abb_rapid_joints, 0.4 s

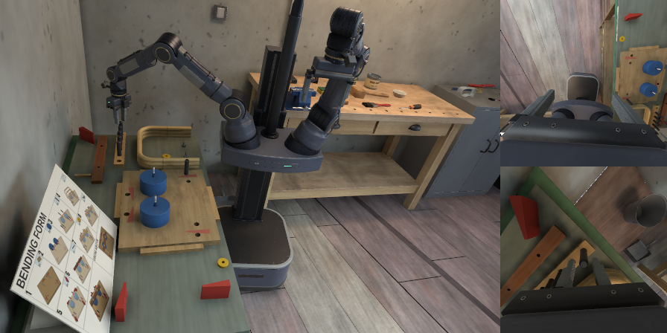R joints 98 36 -19 72 22 57 -1, -99 -703 840, 0 1 -100, -87 50 0, 33. L joints -41 35 -3 42 -15 115 33, 445 20 1259, 0 0 -100, 0 -100 0, 110. Torso joints 497. Base. Camera 1370 -349 1601, -83 17 -54, 9 98 16
T_ROB_R: MoveAbsJ [97.7,35.9,-18.9,71.9,21.8,56.7,-0.9], vmax, fine, tool0;
T_ROB_R: g_MoveTo 32.8;
T_ROB_L: MoveAbsJ [-40.8,35.2,-3.0,41.7,-15.3,115.0,33.1], vmax, fine, tool0;
T_ROB_L: g_MoveTo 110.0;
Set_torso [496.6];
Set_base [0.0,0.0,0.0];

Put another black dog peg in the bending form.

T_ROB_R: MoveAbsJ [98.0,38.9,-18.3,71.9,22.8,53.8,-1.5], vmax, fine, tool0;
T_ROB_R: g_MoveTo 0.0;
Set_base [0.2,0.0,0.0];
